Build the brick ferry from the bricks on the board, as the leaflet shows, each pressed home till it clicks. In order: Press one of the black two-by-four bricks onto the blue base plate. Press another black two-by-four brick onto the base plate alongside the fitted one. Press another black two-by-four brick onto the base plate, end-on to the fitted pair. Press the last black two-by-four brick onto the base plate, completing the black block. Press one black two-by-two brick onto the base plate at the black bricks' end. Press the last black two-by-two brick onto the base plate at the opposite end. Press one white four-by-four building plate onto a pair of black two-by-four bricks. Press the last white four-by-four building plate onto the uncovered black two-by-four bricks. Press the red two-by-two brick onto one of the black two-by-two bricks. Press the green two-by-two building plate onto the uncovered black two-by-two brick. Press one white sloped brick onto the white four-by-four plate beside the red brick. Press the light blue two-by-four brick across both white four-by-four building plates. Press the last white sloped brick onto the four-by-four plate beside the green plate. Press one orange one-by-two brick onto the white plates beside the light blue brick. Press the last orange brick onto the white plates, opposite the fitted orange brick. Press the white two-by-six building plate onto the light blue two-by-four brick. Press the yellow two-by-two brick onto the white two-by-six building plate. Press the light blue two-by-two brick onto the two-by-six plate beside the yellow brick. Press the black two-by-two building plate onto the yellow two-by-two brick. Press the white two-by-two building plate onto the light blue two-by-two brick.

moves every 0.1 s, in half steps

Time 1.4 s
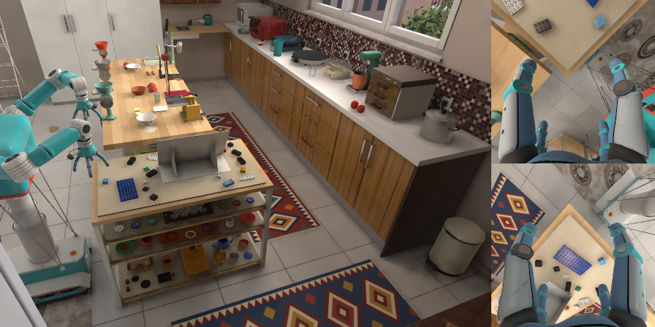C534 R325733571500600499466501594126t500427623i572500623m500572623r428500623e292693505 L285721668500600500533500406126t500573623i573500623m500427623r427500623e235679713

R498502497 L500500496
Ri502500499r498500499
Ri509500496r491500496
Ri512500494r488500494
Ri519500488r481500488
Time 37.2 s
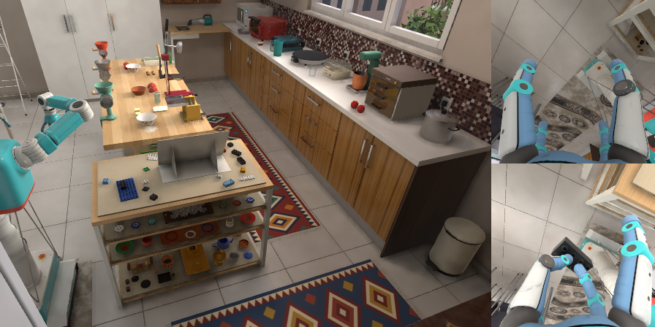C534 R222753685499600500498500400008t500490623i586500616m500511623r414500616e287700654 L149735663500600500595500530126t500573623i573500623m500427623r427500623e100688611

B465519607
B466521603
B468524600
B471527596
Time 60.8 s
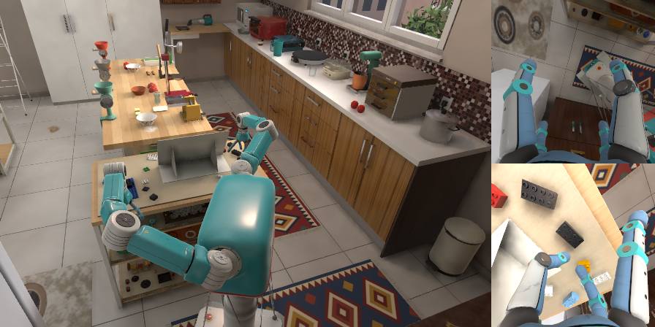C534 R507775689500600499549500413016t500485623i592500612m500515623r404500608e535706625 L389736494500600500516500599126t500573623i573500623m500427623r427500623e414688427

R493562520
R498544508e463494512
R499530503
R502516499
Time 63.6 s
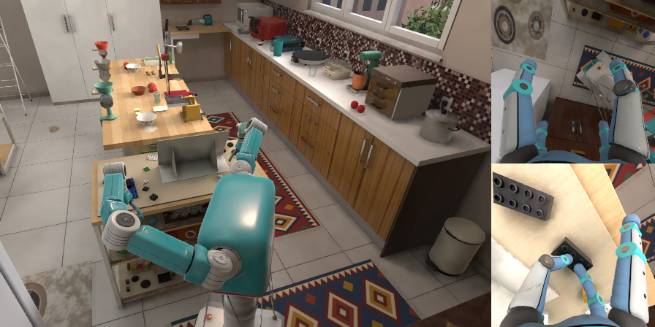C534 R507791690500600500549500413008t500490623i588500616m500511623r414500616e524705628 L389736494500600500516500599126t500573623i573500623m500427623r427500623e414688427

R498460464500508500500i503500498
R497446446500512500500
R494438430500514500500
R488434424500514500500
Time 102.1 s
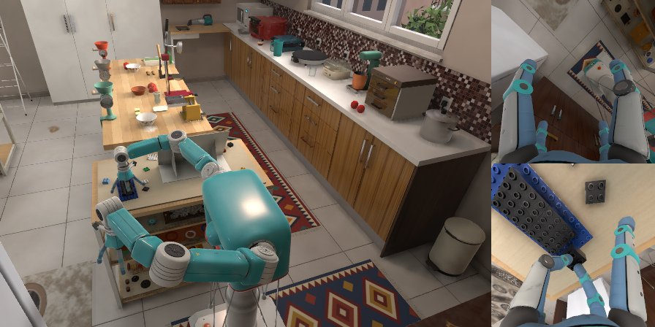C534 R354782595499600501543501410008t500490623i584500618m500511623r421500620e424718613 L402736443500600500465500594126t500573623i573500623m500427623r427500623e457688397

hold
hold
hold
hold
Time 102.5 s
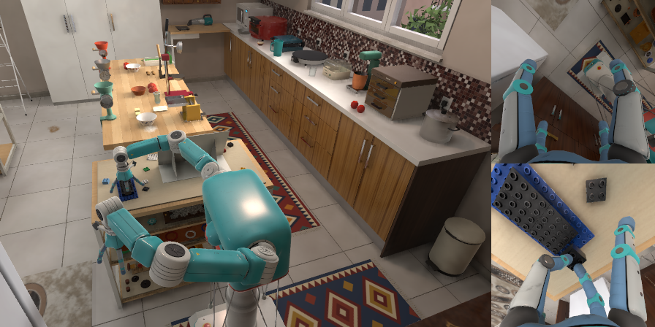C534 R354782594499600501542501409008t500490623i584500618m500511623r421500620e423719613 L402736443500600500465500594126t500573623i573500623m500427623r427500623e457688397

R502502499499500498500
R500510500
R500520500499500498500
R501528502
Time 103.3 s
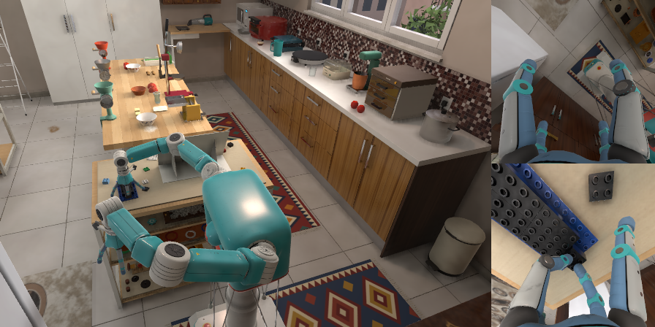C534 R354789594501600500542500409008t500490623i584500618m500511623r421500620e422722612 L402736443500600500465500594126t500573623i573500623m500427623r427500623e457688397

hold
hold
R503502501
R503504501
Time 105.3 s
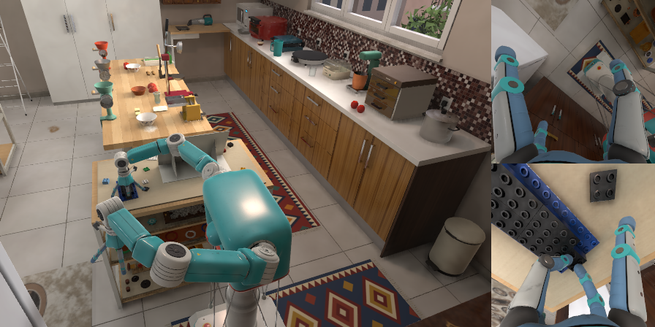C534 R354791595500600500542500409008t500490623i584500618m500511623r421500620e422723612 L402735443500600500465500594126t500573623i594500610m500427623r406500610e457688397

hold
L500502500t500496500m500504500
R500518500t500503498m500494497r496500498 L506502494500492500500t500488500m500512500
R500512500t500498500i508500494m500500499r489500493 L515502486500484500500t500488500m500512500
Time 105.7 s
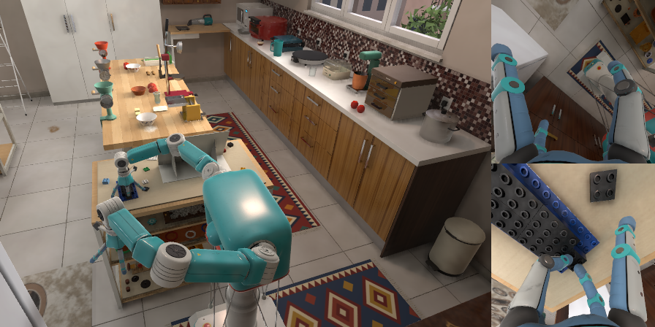C534 R354791595500600500542500409008t500490622i584500618m500511623r420500620e422723612 L403735443500600500463500593122t500568624i596500609m500432624r404500609e458688396

R500506500t500494500i513500490m500504500r486500490 L532502472500476500500t500490500m500511500
R503500501t500494501m500505501r489500492 L551502456500470500500t500493500m500511500
R503492501t500493502i508500493m500506502r492500494 L566500443500466500500t500495500m500511500
R503486498i503500497m500504501 L574500436500466500500t500495500m500511500
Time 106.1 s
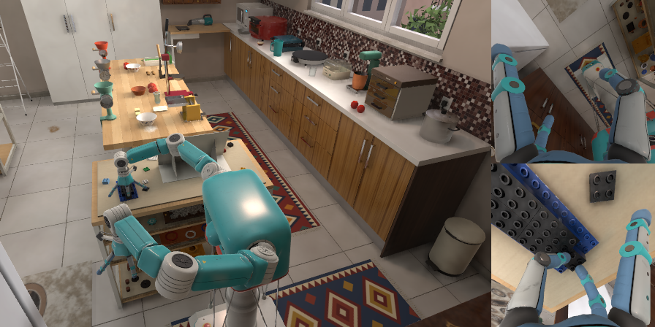C534 R354790595501600500542499409017t500484623i595500610m500515623r407500611e422722612 L413735434500600500444500583096t500556624i596500609m500447624r404500609e466685384

R508476491t500499500i502500498m500501500r497500498 L577500434500466500500t500494500m500511500
R516464479t500501500i502500498 L579502433500466500500t500493500m500511500
R532448460i502500498 L579502433500466500500t500492500m500512500e582488438
R546438443 L579506433500466500500t500492500m500512500e586490445
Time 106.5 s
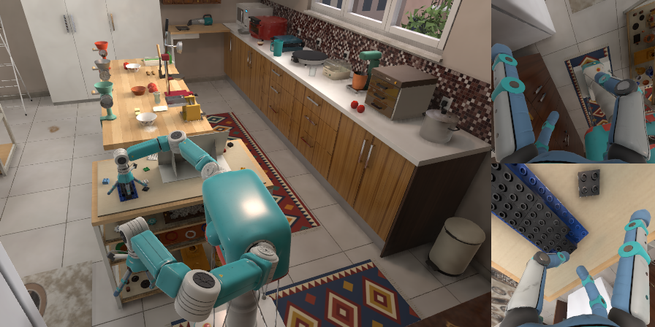C534 R357782590501600500543500409019t500484623i594500611m500516623r404500608e424718614 L429735419500600500425500566075t500548624i596500609m500459624r404500609e482683369

R552436435499500503500 L577520434500464500500t500492500m500512500
R551440436i502500498 L576542435500464500500t500492500m500513500
R537454453 L569564439499466498500t500488500m500513500
R522472471 L558574448499468498500t500487499m500513499
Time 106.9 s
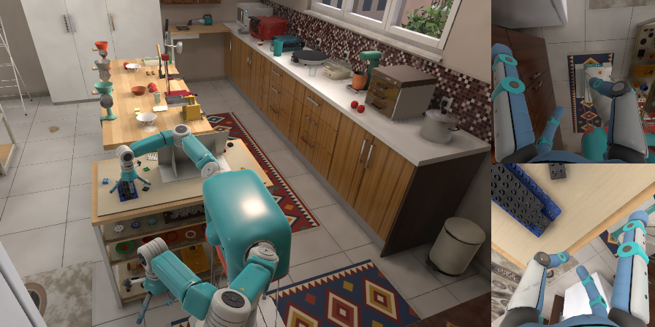C534 R367769577499600500542500409019t500484623i592500612m500516623r404500609e428711616 L445743405500600500410500544050t500538624i596500609m500474624r404500609e500686358

R511490487i502500498 L542560464500476500500t500487499m500512499
R502498496 L526538478500484500500t500487500m500506500
Ri504500496 L513520490500492500500t500488500m500505500
Lt500491500m500501500
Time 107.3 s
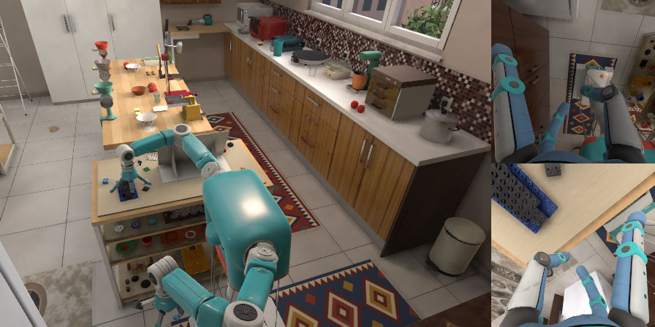C534 R368768575500600500542500409019t500484623i591500613m500516623r404500609e428711616 L451753399500600500405500531024t500521623i596500609m500483623r404500609e507691354

Lt500493497i499500501m500513494r501500501
Lt500497500i500500499m500501500r500500499
Lt500494497i499500500m500508496r501500500
Lt500489494i497500502m500514491r503500502
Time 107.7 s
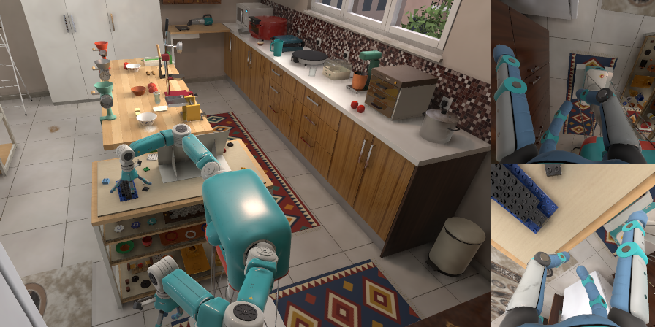C534 R368768575500600500542500409019t500484623i592500612m500516623r404500609e428711616 L451753399500600500405500531011t500514622i594500610m500489621r406500610e507691354

L500502500t500500501i502500498m500500501r498500498
L501502497t500499500i502500498m500503499r498500498
L501502497t500506504i502500498m500489506r498500498
Li502500498r498500498
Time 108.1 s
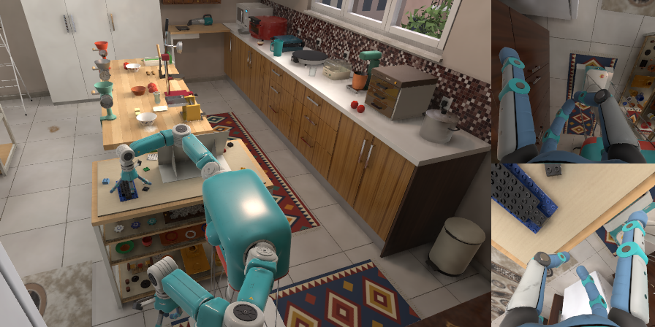C534 R368768575500600500542500409019t500484623i592500612m500516623r404500609e428711616 L451753399500600500405500532004t500511621i591500613m500494620r409500613e507691354

hold
hold
B497500500
B489500500
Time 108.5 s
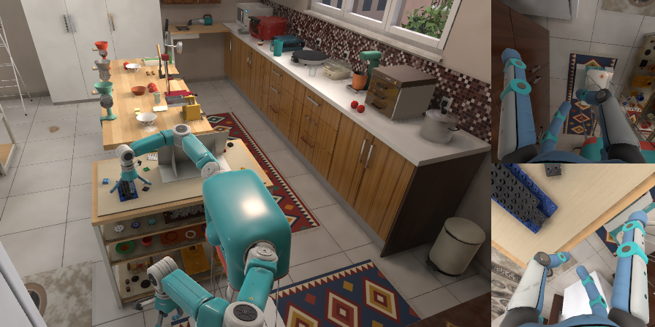C534 R368768575500600500542500409019t500484623i592500612m500516623r404500609e429711616 L451753399500600500405500532015t500515623i590500614m500486623r410500614e507691354

B478500500
B467500500
B457500500
B448500500
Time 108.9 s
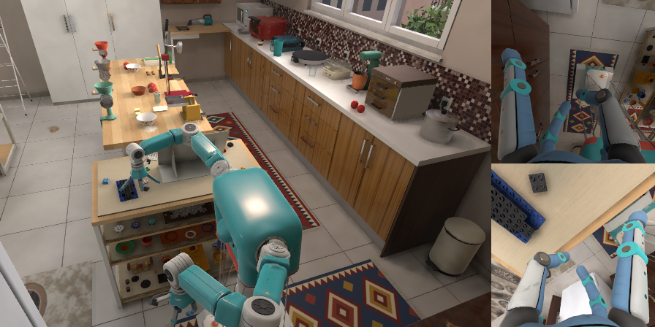C534 R381768580500600500542500409019t500484623i592500612m500516623r404500609e441711621 L464753404500600500405500532015t500515623i590500614m500486623r410500614e520691359

B441500500
B437500500
B435500500
B435500500
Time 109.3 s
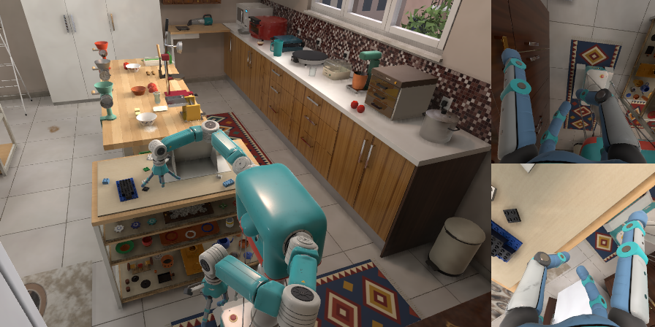C534 R406768590500600500542500409019t500484623i592500612m500516623r404500609e466711630 L489753413500600500405500532015t500515623i590500614m500486623r410500614e545691368

B437500500
B442500500
B449500500
B458500500
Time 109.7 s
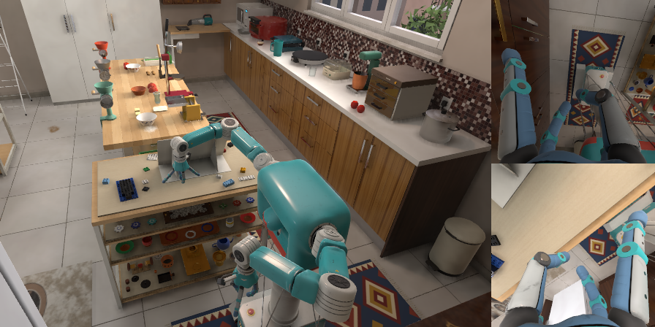C534 R430768599500600500542500409019t500484623i592500612m500516623r404500609e490711639 L513752422500600500405500532015t500515623i590500614m500486623r410500614e568691377

B469500500
B481500500
B492500500
hold
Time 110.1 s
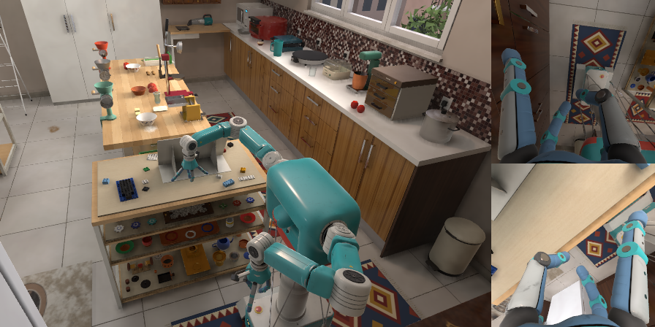C534 R438768602500600500542500409019t500484623i592500612m500516623r404500609e498711642 L522753425500600500405500532015t500515623i590500614m500486623r410500614e577691380

hold
hold
hold
hold
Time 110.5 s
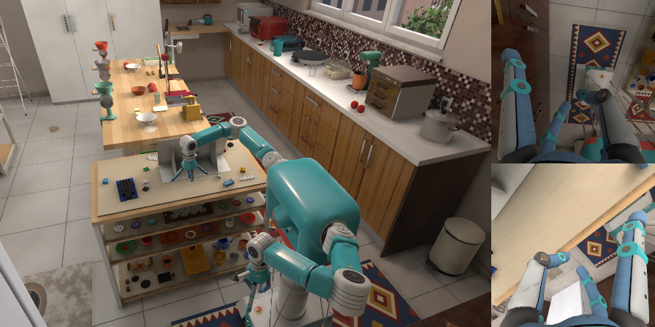C534 R438768602500600500542500409019t500484623i592500612m500516623r404500609e498711642 L521753425500600500405500532015t500515623i590500614m500486623r410500614e577691380

hold
B499500498
B498500494
B497500487
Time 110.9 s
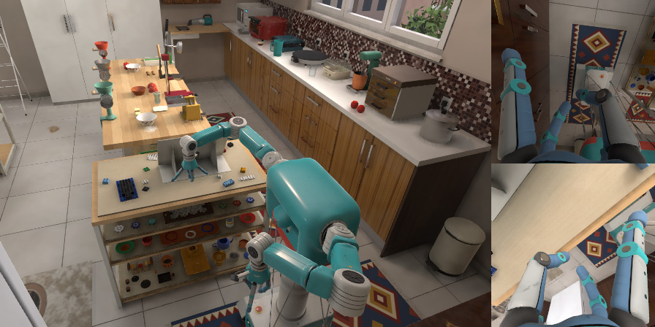C534 R439768602500600500542500409019t500484623i592500612m500516623r404500609e499711642 L521753426500600500405500532015t500515623i590500614m500486623r410500614e577691380

B496500479
R504500502 B495499472
B493498466
R501502502 L498502501 B491498460
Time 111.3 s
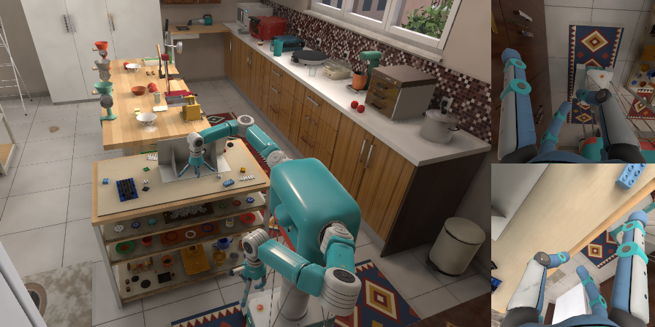C534 R447768612500600500536500407019t500484623i592500612m500516623r404500609e510711648 L517753430500600500408500539015t500515623i590500614m500486623r410500614e570691381

B490497454
R502502503 B489495447
B488494439
B487493430
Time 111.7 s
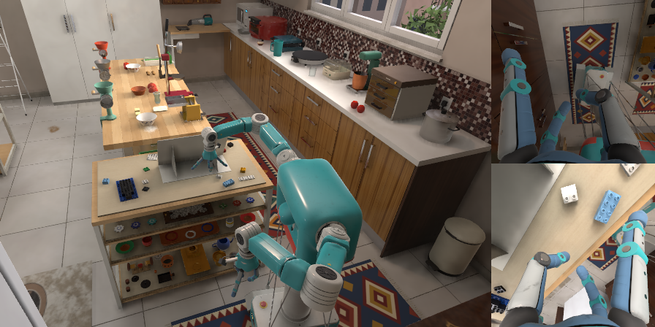C534 R465768628500600500524500403019t500484623i592500612m500516623r404500609e532711656 L511753439500600500413500550015t500515623i590500614m500486623r410500614e557691383

L501502502 B486492423
R503502501 B485491416
B485489408
L499502503 B485488401
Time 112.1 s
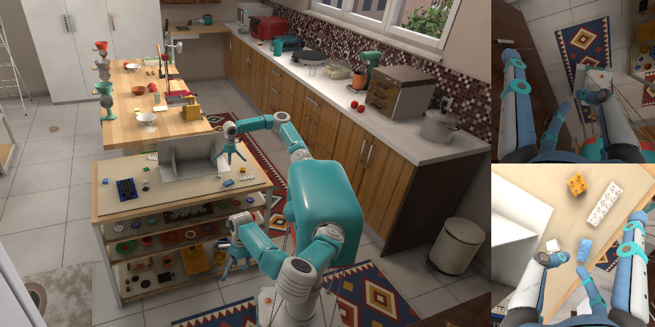C534 R493768647500600500507500400019t500484623i592500612m500516623r404500609e563711662 L505753452500600500423500564015t500515623i590500614m500486623r410500614e540691390

R500502500 B485486395
R501502502500502500500 B485485391
B485483389
L500502500500502500500 B485481387
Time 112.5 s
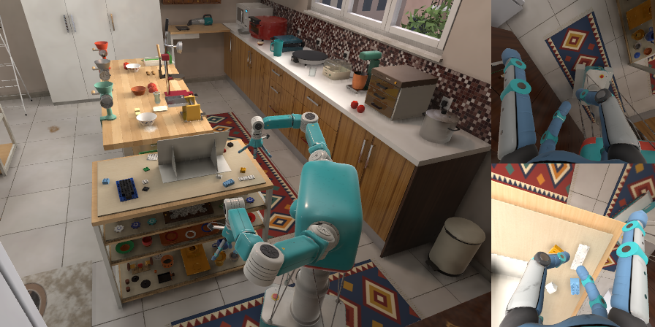C534 R531768664500600500483500401019t500484623i592500612m500516623r404500609e604711663 L499753472500600500440500580015t500515623i590500614m500486623r410500614e519691403

B484480386
B484478386
B484476387
R500502500 B484474386
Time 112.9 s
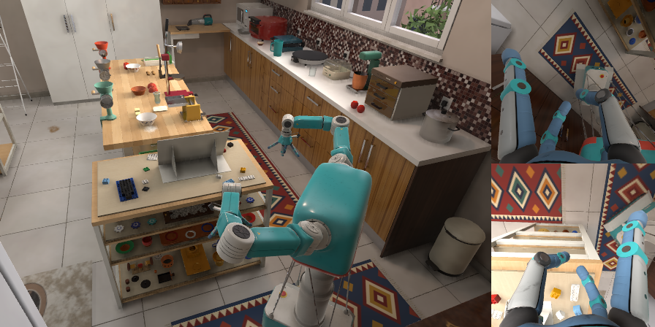C534 R575768672499600500459500409019t500484623i592500612m500516623r404500609e645711653 L497753494500600500462500593015t500515623i590500614m500486623r410500614e499691422

B483472386
B483470389
B484468392
B484466393
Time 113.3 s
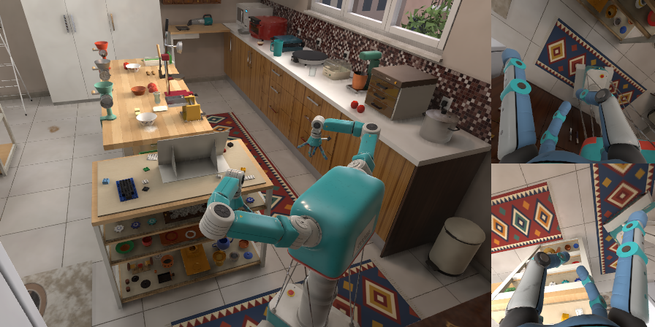C534 R618768670500600500438500421019t500484623i592500612m500516623r404500609e681711635 L499753516500600500485500599015t500515623i590500614m500486623r410500614e484691446

B484464396
B484462400
B485460405
B485458408
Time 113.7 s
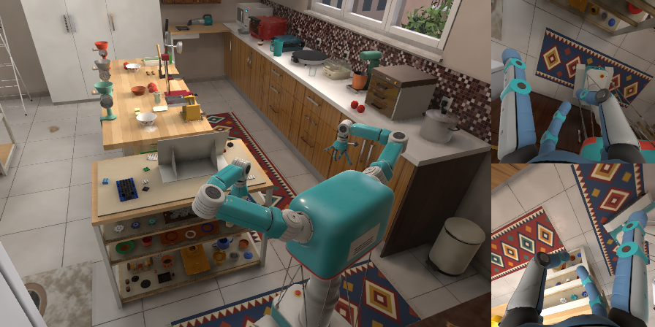C534 R654768660500600500423500436019t500484623i592500612m500516623r404500609e708711612 L505753534500600500506500600015t500515623i590500614m500486623r410500614e476691469

B486457413
B487455419
R501502502 B488453427
L500502500 B488451436
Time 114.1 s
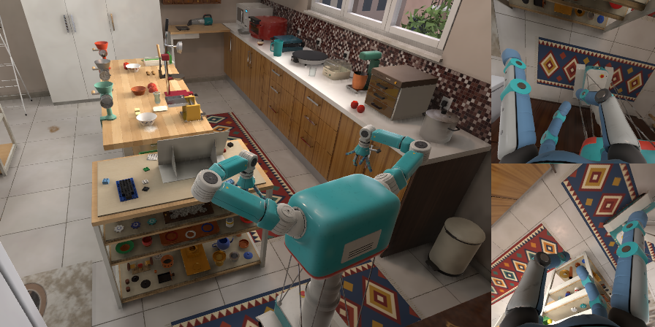C534 R681768648500600500413500450019t500484623i592500612m500516623r404500609e726711591 L512753549500600500523500597015t500515623i590500614m500486623r410500614e472691490

R498502501 B489450443
R497502499500498500500 L499502498500498500500 B490448448
B491447458
R498502501 L500502500 B493445472
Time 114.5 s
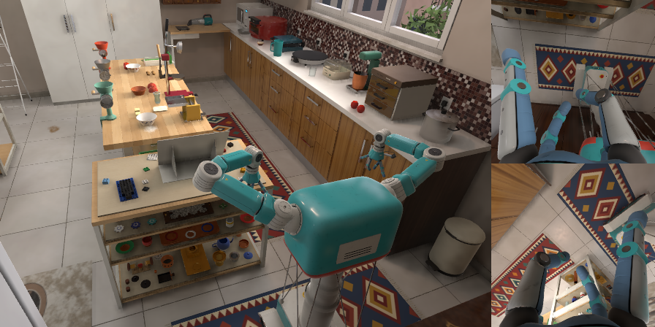C534 R695768638500600500409500458019t500484623i592500612m500516623r404500609e734711577 L518753557500600500533500595015t500515623i590500614m500486623r410500614e472691502

B494445475
R502500499 L501500495
hold
hold
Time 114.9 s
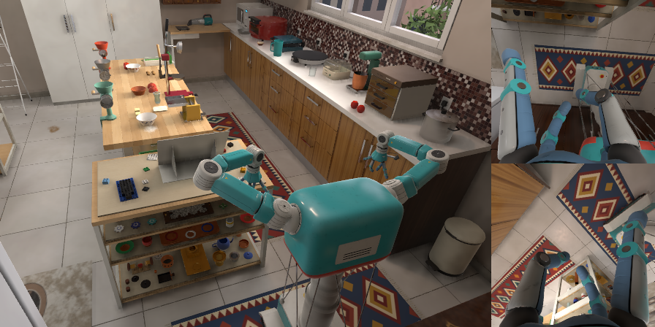C534 R699768635500600500408500461019t500484623i592500612m500516623r404500609e736711573 L519753559500600500535500594015t500515623i590500614m500486623r410500614e472691505

hold
hold
hold
hold
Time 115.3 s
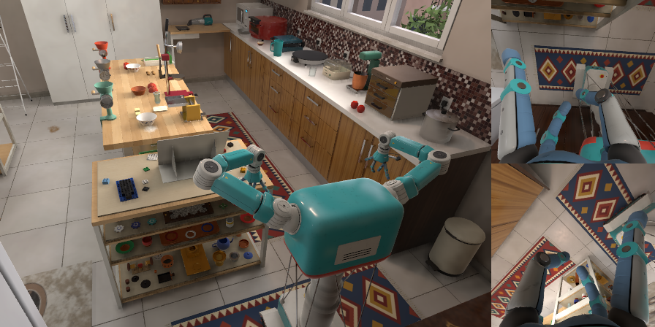C534 R700768634500600500408500462019t500484623i592500612m500516623r404500609e737711571 L520753559500600500536500593015t500515623i590500614m500486623r410500614e472691506

hold
hold
hold
B501500499
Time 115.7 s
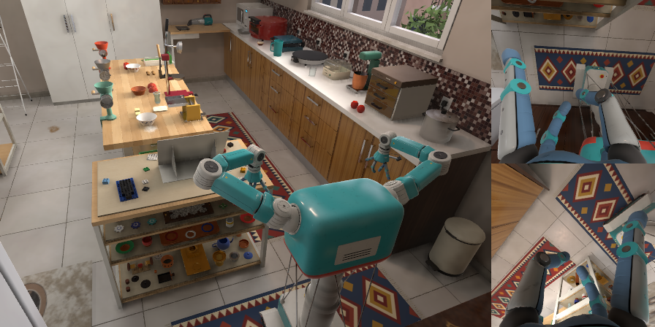C534 R701768633500600500407500462019t500484623i592500612m500516623r404500609e737711571 L520753559500600500536500593015t500515623i590500614m500486623r410500614e472691506

B504500495
B511500489
B519499482
B525499478
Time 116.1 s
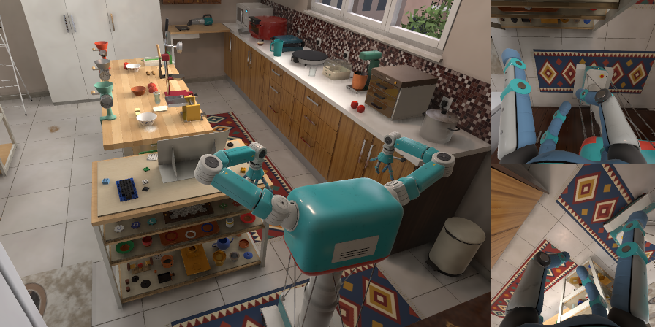C534 R707768632500600500406500467019t500484623i592500612m500516623r404500609e740711568 L522752567500600500541500591015t500515623i590500614m500486623r410500614e471691517

R500502500 B531499468
R503502498 B536498461
R503504501 L502502503 B540496454
B545495447
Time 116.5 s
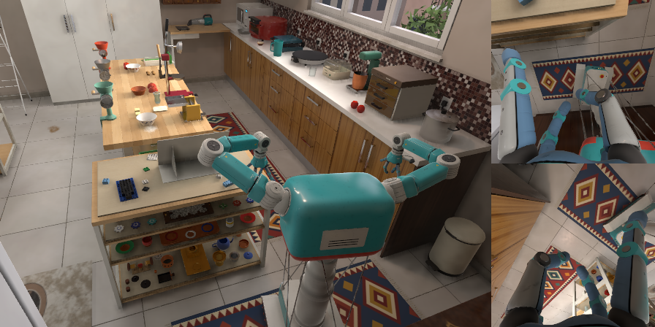C534 R721768631500600500402500481019t500484623i592500612m500516623r404500609e745711563 L529753594500600500554500584015t500515623i590500614m500486623r410500614e472691551

R502502499 B550494444
B554492443
B556491439
B558490439
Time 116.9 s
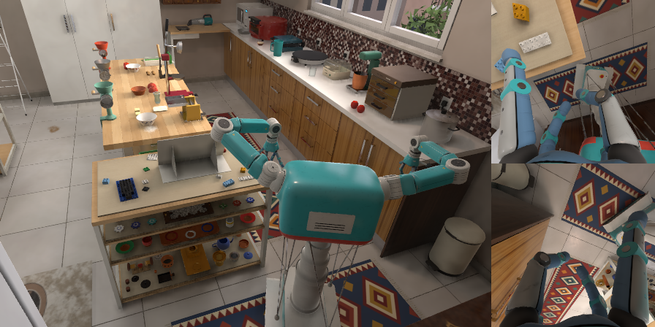C534 R743768625500600500400500504019t500484623i592500612m500516623r404500609e751711553 L548753632500600500572500570015t500515623i590500614m500486623r410500614e482691604

L502502499 B559488440
B560486440
B561484440
B560483442
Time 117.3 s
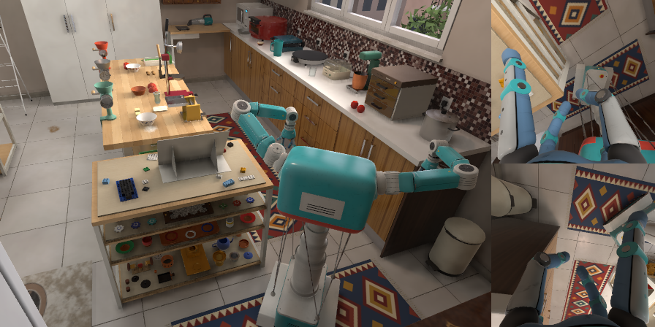C534 R764768614500600500404500527019t500484623i592500612m500516623r404500609e754711543 L576753668500600500586500551015t500515623i590500614m500486623r410500614e505691656

B559481445
B557480446
B556478446
B548478444
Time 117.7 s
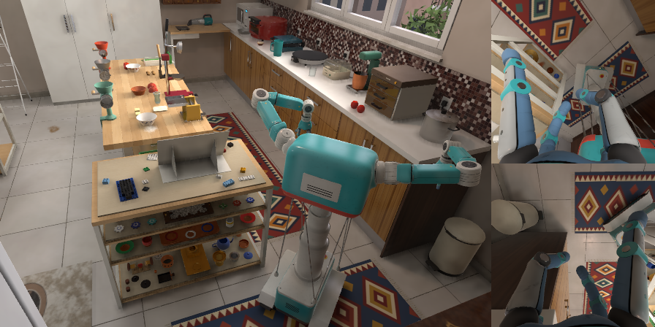C534 R781768613500600499410500543019t500484623i592500612m500516623r404500609e758708538 L605754698500600499593500536015t500515623i590500614m500486623r410500614e533689695

B534480440
B527479449
B527475486
R519520524 B522474491
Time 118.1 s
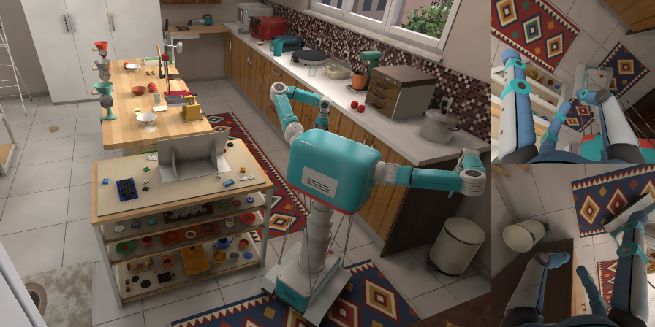C534 R789767593500600501419500559019t500484623i592500612m500516623r404500609e754709528 L631752708500600501598500518015t500515623i590500614m500486623r410500614e563689722

R507506508 L506506506 B517473494
B510471511
hold
R502504503
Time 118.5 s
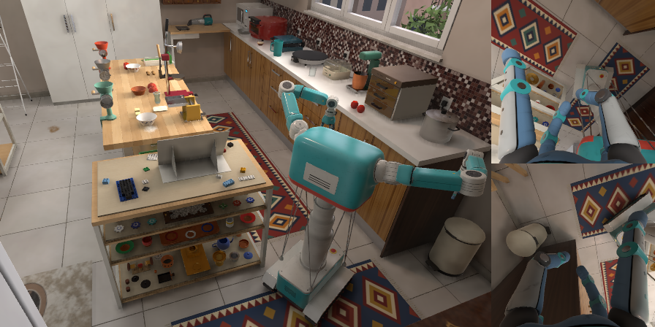C534 R793768594500600500421500561019t500484623i592500612m500516623r404500609e757711530 L639753714500600500599500515015t500515623i590500614m500486623r410500614e572690729

hold
hold
hold
R501502497
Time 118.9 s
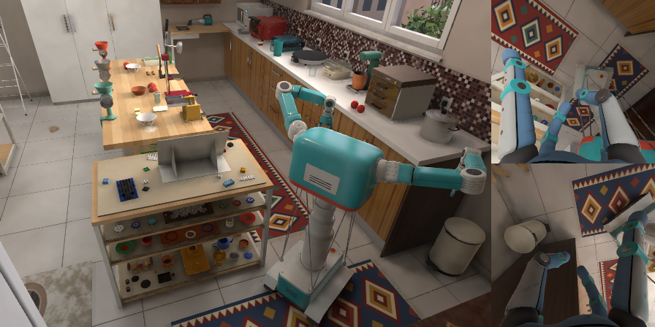C534 R793768597500600500420500560019t500484623i592500612m500516623r404500609e759711533 L637753714500600500599500517015t500515623i590500614m500486623r410500614e569690728

hold
hold
hold
L494500501500494500500 B500500500
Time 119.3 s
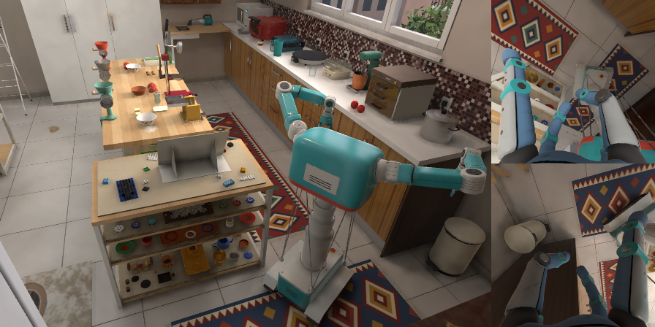C534 R793768597500600500420500560019t500484623i592500612m500516623r404500609e758711532 L637753714500600500599500517015t500515623i590500614m500486623r410500614e570690728

L483500503500488500500
L467500510500480500500
L449498516500474500500
R500500496 L438498520500472500500
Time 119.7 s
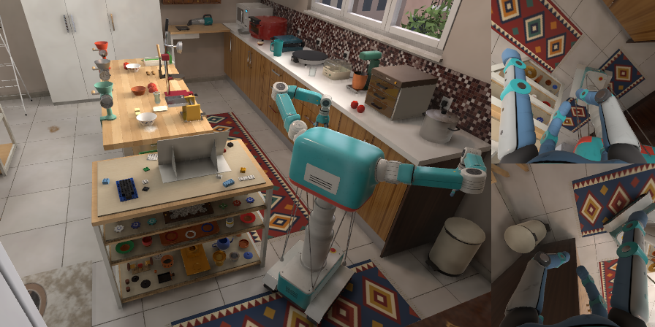C534 R793768597500600500420500560019t500484623i592500612m500516623r404500609e759711533 L630753717500600500595500530015t500515623i590500614m500486623r410500614e561691726

L433502528500472500500
L430502527501472502500
L428500523501472502500
L427498522500472500500
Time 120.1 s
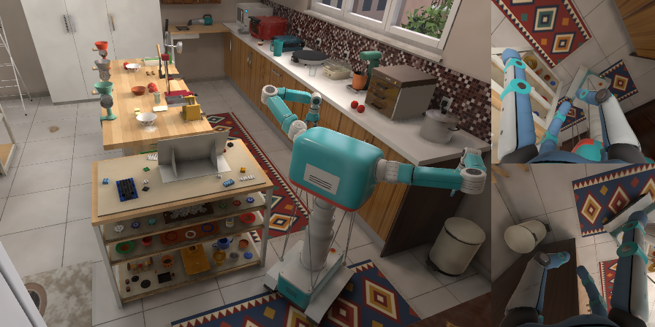C534 R793768597500600500420500560019t500484623i592500612m500516623r404500609e758711533 L615753723500600500587500550015t500515623i590500614m500486623r410500614e545694719

L429500521500472500500
L429500521501472502500
L429500521501472502500
L428498519500472500500
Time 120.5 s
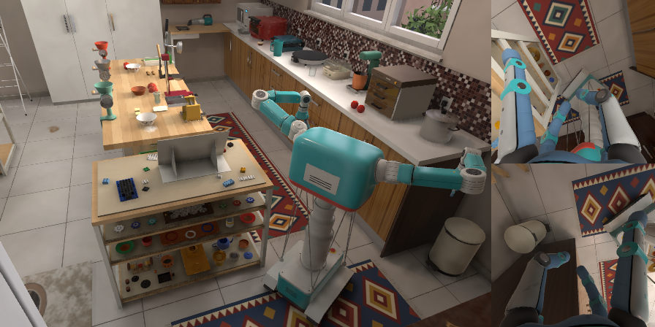C534 R793768597500600500420500560019t500484623i592500612m500516623r404500609e758711533 L599753728500600500574500567015t500515623i590500614m500486623r410500614e531698709

L427498517500472500500
L428500516500472500500e450524441
L428500516501472502500e453528444
L427500514500472500500e461524444
